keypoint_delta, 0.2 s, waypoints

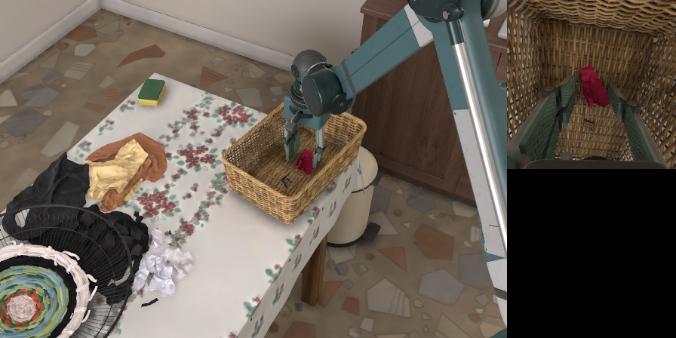R 112 1208 1174, 0 100 0, 84 0 -55, 64. Camera 1251, -2 73 68, 100 3 0

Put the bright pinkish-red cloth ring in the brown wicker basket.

R500480500
